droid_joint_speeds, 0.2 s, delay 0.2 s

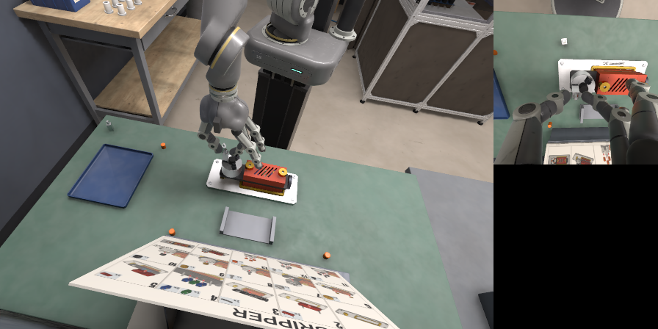R joints 25 23 29 132 -26 33 -98, 452 21 140, 0 5 -100, -29 96 5, 19, tips 0 -21 176, 30 97 176, 0 21 178, -30 97 175. Torso joints 863. Base. Camera 817 231 641, -56 -22 -80, -47 88 9

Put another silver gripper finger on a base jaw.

[0.14, -0.10, -0.03, 0.32, -0.03, -0.29, -0.11, 0.82, 0.000, 0.000, 0.000, 0.000, 0.048, -0.039, 0.000, 0.000, 0.000, 0.000, 0.048, -0.039, 0.000, 0.000, 0.000, 0.00]
